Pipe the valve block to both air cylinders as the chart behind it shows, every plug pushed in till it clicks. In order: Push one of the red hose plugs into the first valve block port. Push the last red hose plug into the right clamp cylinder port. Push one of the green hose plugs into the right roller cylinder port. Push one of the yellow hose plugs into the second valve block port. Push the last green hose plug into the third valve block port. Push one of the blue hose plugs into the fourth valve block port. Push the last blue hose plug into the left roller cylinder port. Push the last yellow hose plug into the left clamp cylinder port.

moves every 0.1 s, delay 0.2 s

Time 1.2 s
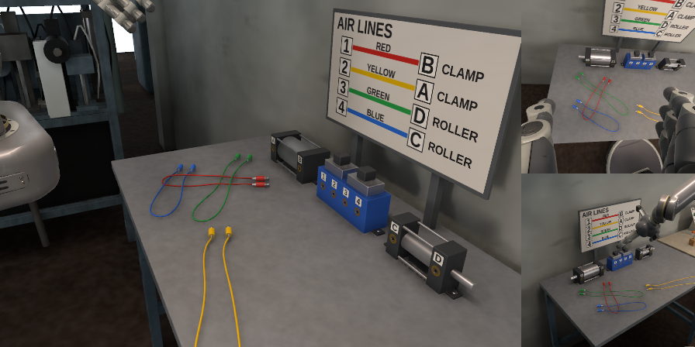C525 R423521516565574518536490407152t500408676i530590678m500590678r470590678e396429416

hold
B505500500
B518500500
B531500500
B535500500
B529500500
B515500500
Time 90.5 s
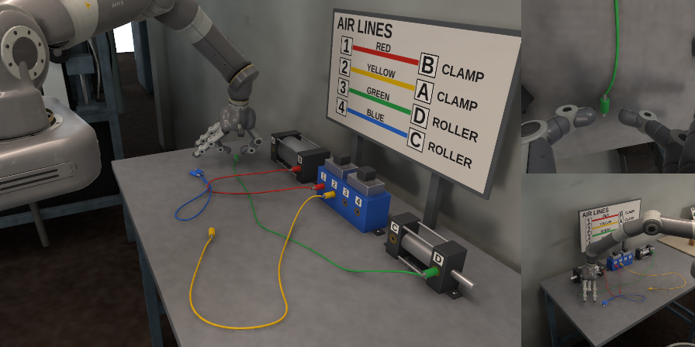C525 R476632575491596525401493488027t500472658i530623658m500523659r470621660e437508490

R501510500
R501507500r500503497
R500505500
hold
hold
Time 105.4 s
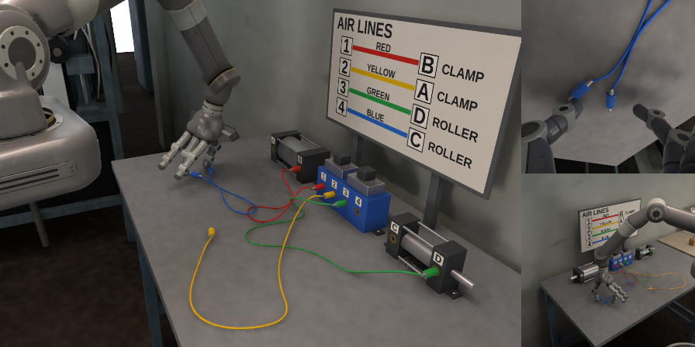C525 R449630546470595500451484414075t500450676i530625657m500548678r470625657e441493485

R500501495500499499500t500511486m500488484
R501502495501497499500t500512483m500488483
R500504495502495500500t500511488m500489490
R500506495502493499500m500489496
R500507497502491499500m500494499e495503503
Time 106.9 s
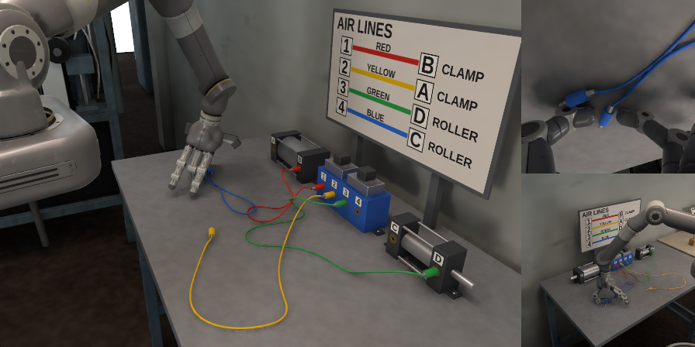C525 R449638544474597500479494402025t500472657i530623658m500521659r470623658e439495487

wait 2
Rt500505500m500495500
hold
Rm500495500
Rt500503500m500495500
R500500500t500503500m500495500
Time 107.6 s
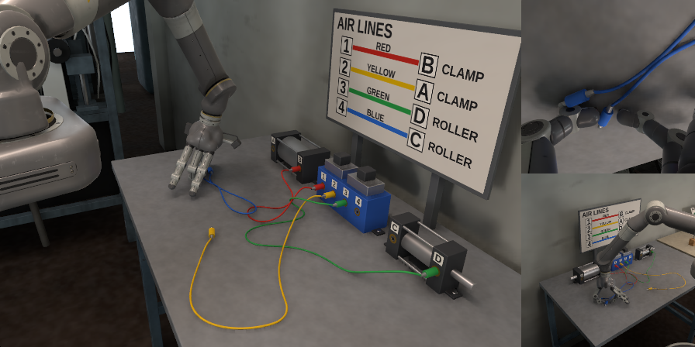C525 R449638543474597499479494402020t500477658i530625657m500521660r470624657e439495487

Rt500503500m500495500
Rt500504500m500495500
Rt500501499m500497498
Rt500505496i500496503m500490494r500497503
Rt500509494i500492506m500484490r500493506
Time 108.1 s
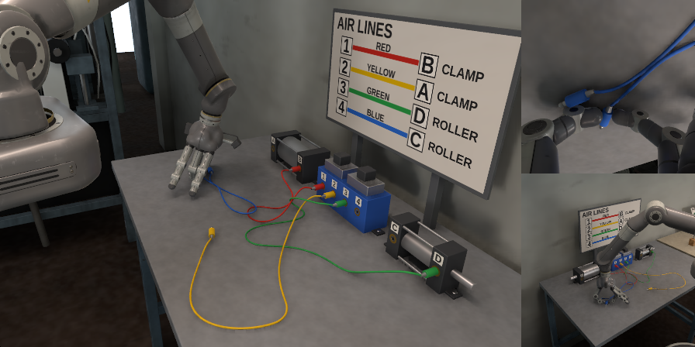C525 R449638543474597499479494402011t500480658i530625657m500515660r470624657e439495487

Rt500510494i500492506m500484491r500491508
Rt500512494i500492506m500483491r500492506
Rt500511495i500492506m500485493r500491506
Rt500508496i500492505m500488495r500493505
Rt500509495i500492505m500486493
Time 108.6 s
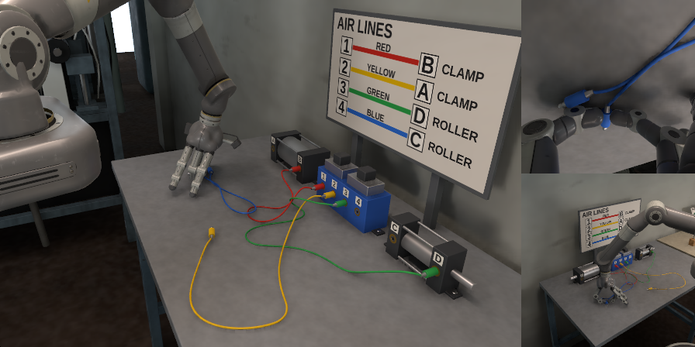C525 R449638543474597499479494402007t500482657i530617663m500512659r470613667e439495487

Rt500511493i500492505m500483490
Rt500512493i500492505
Rt500513493i500492505m500481489
hold
Ri500492505
hold
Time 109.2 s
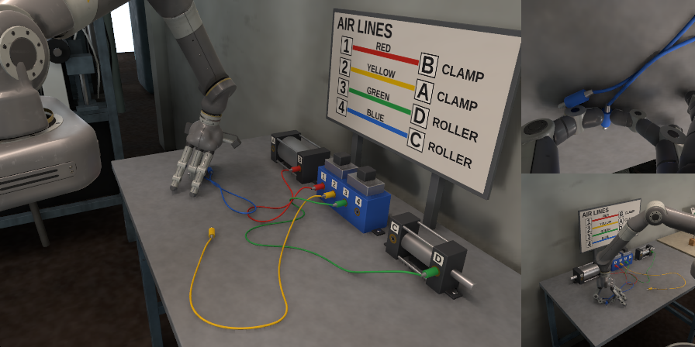C525 R449637543474597498479493402007t500482658i530613666m500512660r470606672e439495487

hold
Ri500511492r500505497
hold
Ri500511492
Ri500508493r500504497
Rr500505496
Ri500504496r500506496
Rr500508494
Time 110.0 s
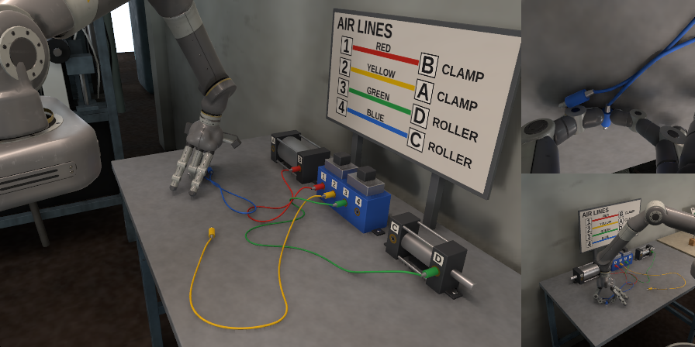C525 R449637543474597499479494402007t500482658i530626656m500512660r470611668e439495487

hold
hold
R501494499
R503487497500501500500
R512483489501505500500
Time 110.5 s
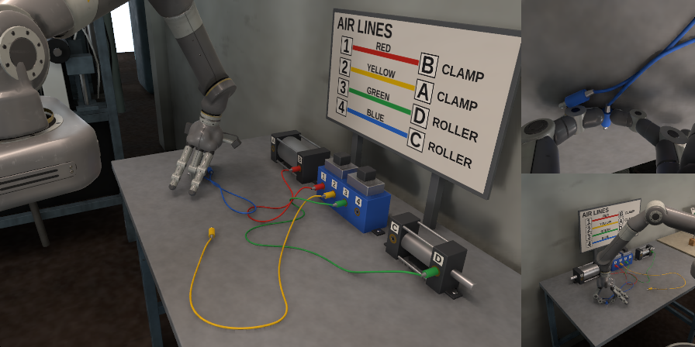C525 R449637543474597499479494402007t500482658i530629653m500512660r470619662e439495487

R521482480501510500500
R530485471500518500500
R536489466501526500500
R536492465501529500500
R534494466501529502500e526482476
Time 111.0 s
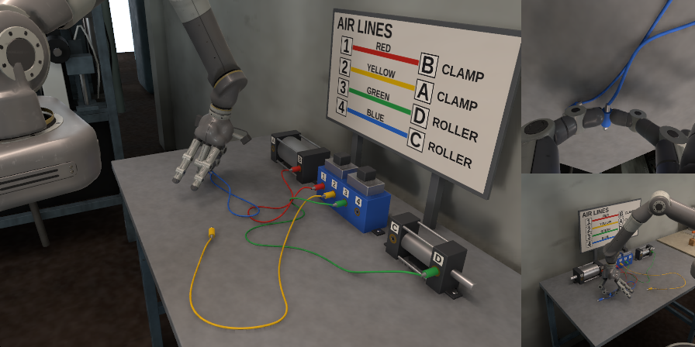C525 R460629534475597506459495409006t500482658i530629652m500512660r470619662e443484481

R532496469502529503500e528486475
R531498471502529503500e527489474
R529498472502529504500
R529498473502529506500
R529498474503528507500
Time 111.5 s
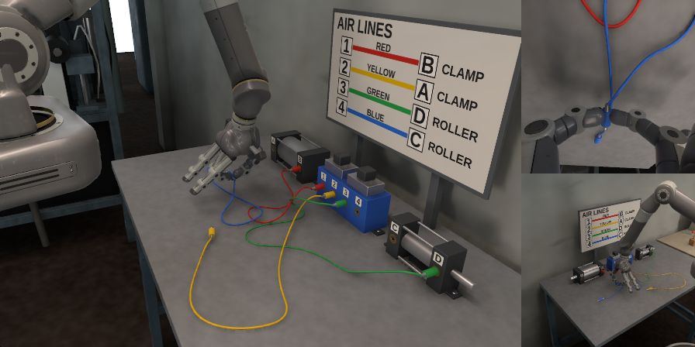C525 R478626517480595523416495446006t500482658i530629652m500512660r470619662e457475468

R528498474504528507500
R528498473504528508500
R528499473504528509500
R529500474504527510500
R529500474504527511500
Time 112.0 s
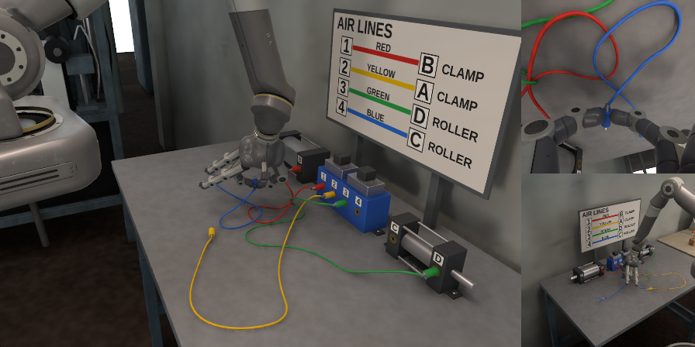C525 R494625502484591539401483498006t500482658i530629652m500512660r470619662e472473451

R530499473505527512500
R531499472506526513500
R532500472506525513500e522510464
R534501471505525514500
R537501469506525515500
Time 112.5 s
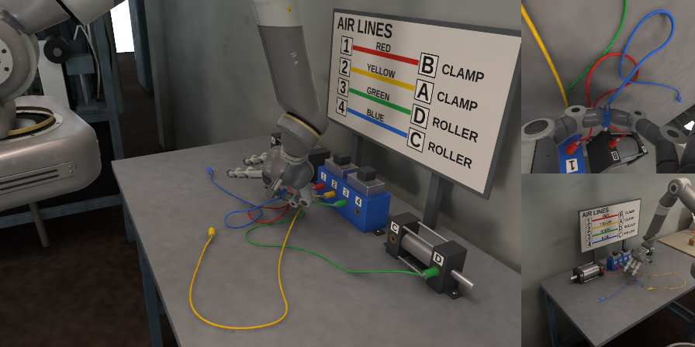C525 R511625488488584554419460544006t500482658i530629652m500512660r470619662e484476434

R539502467506523515500
R539502470505519513500
R536503475504515511500
R529505483503508506500
R524506490
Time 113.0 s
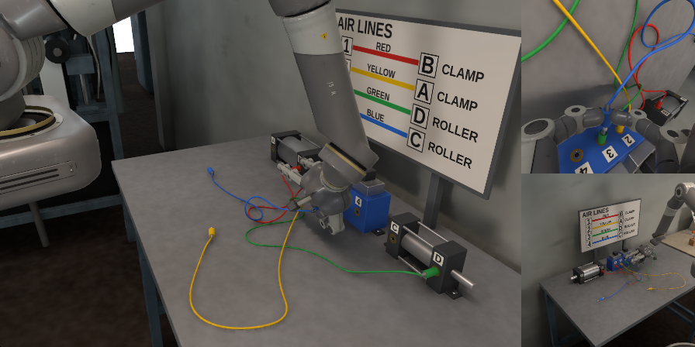C525 R532626472492575565457438566006t500482658i530629652m500512660r470619662e494484417

R518506497
R511505501
R505503502
hold
R500499500500501499500
